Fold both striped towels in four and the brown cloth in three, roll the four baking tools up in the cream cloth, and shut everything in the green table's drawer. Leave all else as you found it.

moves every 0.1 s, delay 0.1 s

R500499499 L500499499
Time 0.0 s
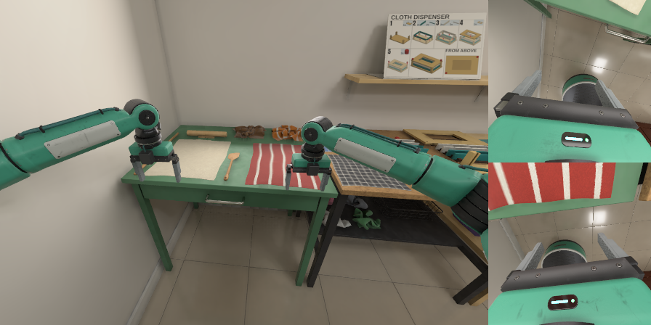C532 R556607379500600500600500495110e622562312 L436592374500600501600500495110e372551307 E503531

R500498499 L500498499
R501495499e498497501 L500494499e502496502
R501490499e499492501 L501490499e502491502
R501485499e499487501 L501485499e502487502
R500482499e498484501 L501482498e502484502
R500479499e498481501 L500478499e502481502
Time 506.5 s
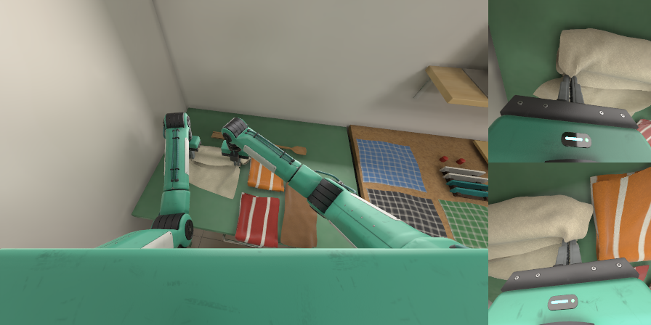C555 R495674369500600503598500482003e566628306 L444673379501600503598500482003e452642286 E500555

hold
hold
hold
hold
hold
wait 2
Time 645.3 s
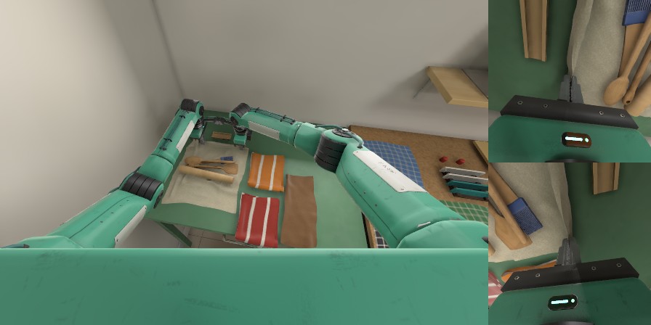C555 R501676393501600506518494598002e566598327 L453676403501600507482507402002e430624308 E500555

hold
hold
hold
hold
hold
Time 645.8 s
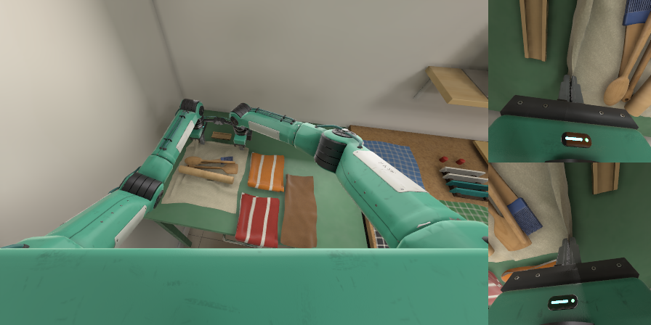C555 R501676393501600506518494598002e566598327 L453676403501600507482507402002e430624308 E500555

R500497498501500499500 L500497498501500500500
R500495497503500499500 L500495497502500500500
R500493496504500499500 L499493496504500500500
R501492495504500499500 L499492495505500499500
R499490494505500499500 L500490494506500499500
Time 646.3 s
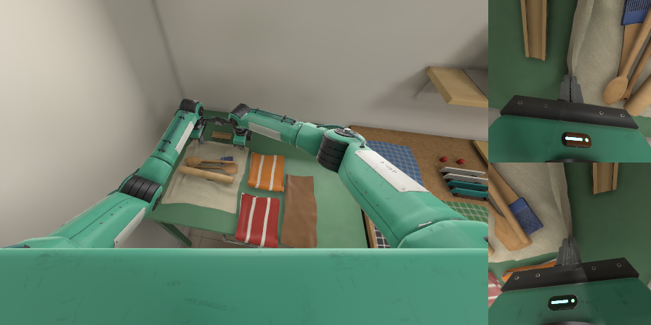C555 R501675392502600510518490598002e568598327 L453675403501600510482510402002e428626306 E500555

R499489493506500499500 L500489492506500499500
R499489491507500499500 L499488492506500499500
R499490490507500499500 L498490491506501498500
R499491490507500498500 L499491490507501498500
R498491489507500498500 L499492489507500499500
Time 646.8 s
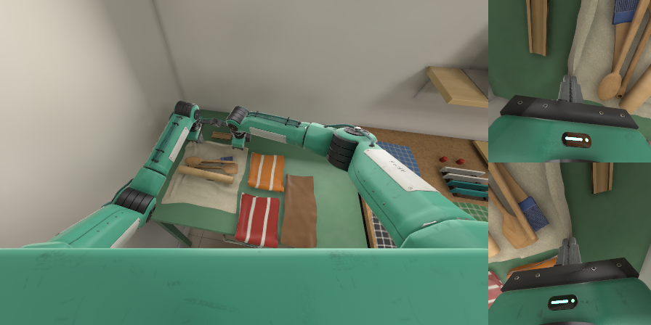C555 R500670389504598521518479596002e574597327 L452669399504598521482521404002e423631299 E500555

R498492489507500499500 L499492489507500499500
R499493488506500499500e507497501 L499493488507500499500
R499494488506500499500 L498494488506500499500
R498494488506500499500 L498494488506500499500
R498494487506500499500 L498494488506500499500
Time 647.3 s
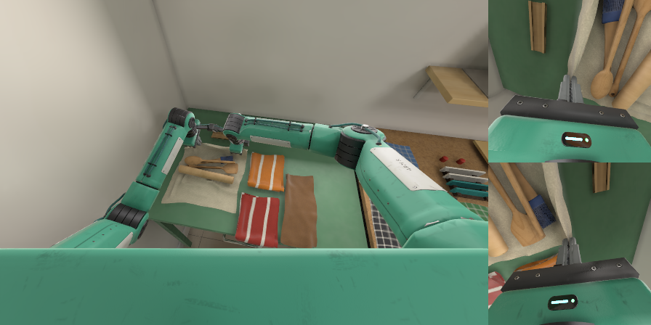C555 R499666383506594533517467593002e579595327 L451666394506594533482533407002e418637290 E500555

R498495487506500499500 L498495487506500499500
R498496487506500499500 L498496487506500499500
R498497487506500499500 L499497487506500499500
R498497487506500499500 L499498487505500499500
R498498487505500499500 L498498488505500499500
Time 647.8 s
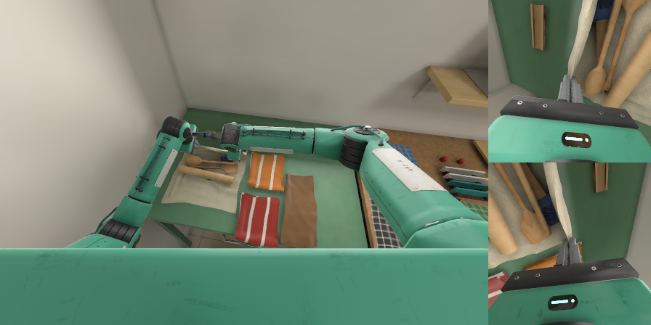C555 R498664376508589544517455588002e581596327 L450664387508589544483545412002e413642278 E500555

R499498487505500498500 L498498487506500499500
R499498487506500498500 L499497487506500498500
R498497487506500499500 L498497487506500499500
R498497487506500499500 L498498487506500499500e497505481
R498498487505500499500 L499499486505500499500e498505480
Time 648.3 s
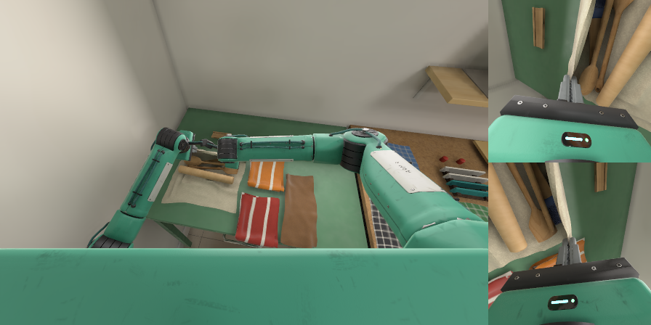C555 R497663371510585552516447583002e581597326 L449663381509585552484553417002e409644270 E500555

R498499487505500499500 L499499487505500499500
R498499487505500499500 L498498489505500499500
R499499490504500499500 L499498490504500499500
R499500492503500500500 L499499492503500500500
R500500494502500500500e498499501 L500499494502500500500
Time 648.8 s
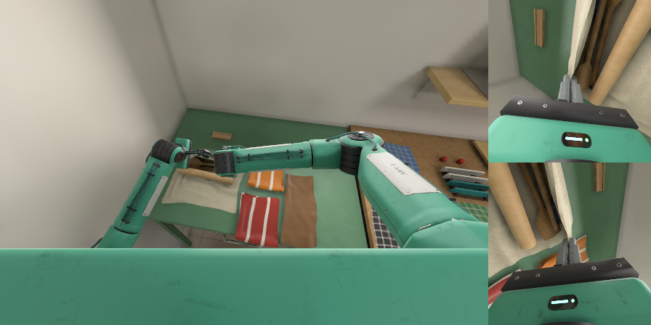C555 R495663365512580559515440578002e580599326 L448663375511580559485560422002e407647260 E500555

hold
hold
hold
hold
hold
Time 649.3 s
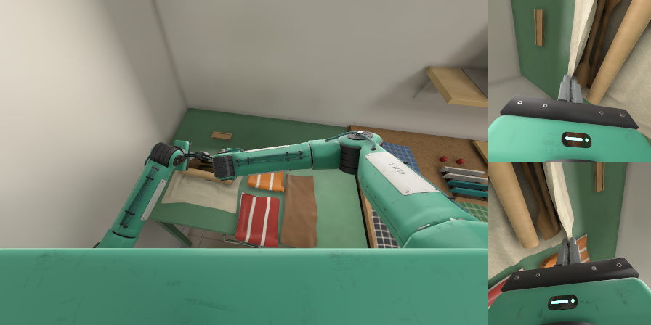C555 R495663364512579561515438577002e579599326 L448663374511579560485561422002e407647258 E500555

hold
hold
hold
hold
hold
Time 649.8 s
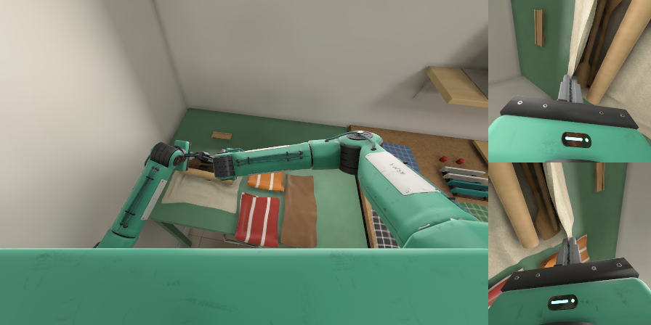C555 R495663364512579561515438577002e579599326 L448663374511579560485561422002e407647258 E500555

hold
hold
hold
hold
R500499498501500500500 L500499497501500500500
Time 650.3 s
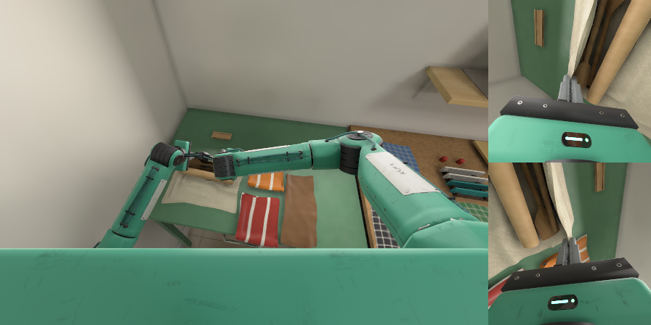C555 R495663364512579561515438577002e579599326 L448663374511579560485561422002e407647258 E500555

R500499496 L500499496502500500500
R500500494502500499500 L500500494503500500500
R500500492503500499500 L500500492503500499500
R499500491504500500500 L499501491504500499500
R499500490504500500500 L499501490505500499500
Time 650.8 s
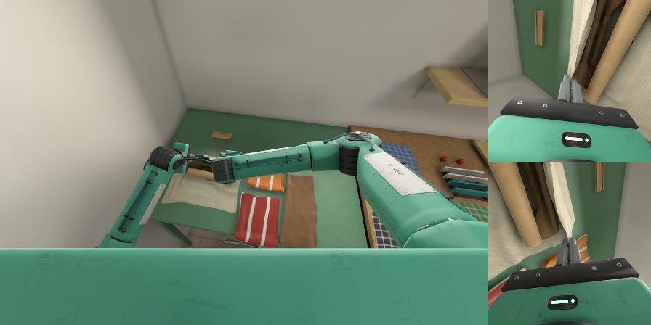C555 R495664362512577563514436576002e579600325 L447663372512577563486564425002e406647254 E500555

R499501490504500499500 L499501489505500499500
R498502489504499499500 L499501489505500499500
R498502489504499499500 L498501490505500499500
R499502489504500499500 L498501489505500499500
R499502490505500499500 L499502489505500500500
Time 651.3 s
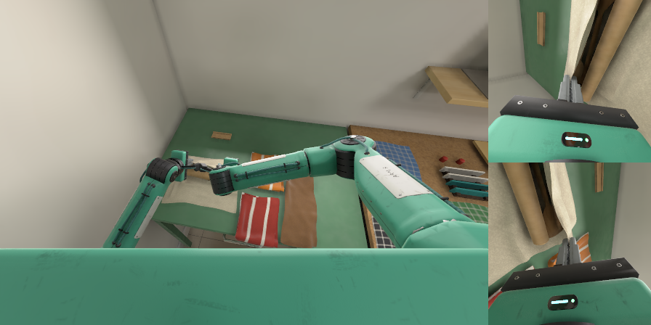C555 R494665357513572568513431571002e577602325 L446664367513571570487571431002e404648245 E500555

R499502490505500499500 L500502490505500500500
R499502490504500500500 L500502490505500499500e502501483
R499502489504500500500 L499502490505500499500e502501483
R499503489504500499500 L499503490505500499500e501500484
R499503489503500499500 L499503491504500499500e500499485
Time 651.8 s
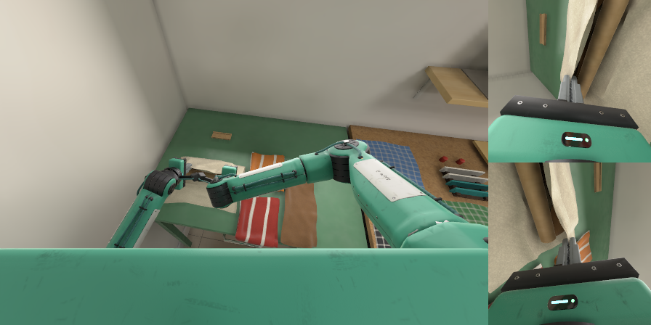C555 R493666352513566574512425565002e575605323 L446666362514564575488577437002e403648235 E500555

R499503491503500499500 L499503491504500499500
R500502493503500500500 L500501493
R500502494 L500501494502500500500
R500501495501500500500 L500501496502500500500
hold
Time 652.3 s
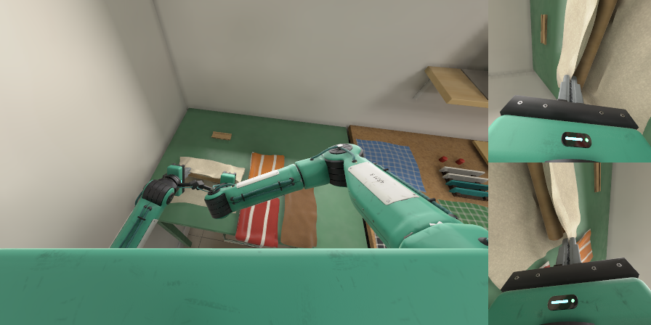C555 R492668348514562577511422561002e572607322 L445667358515560579489580441002e403648228 E500555

hold
hold
hold
hold
R501499499501500500500
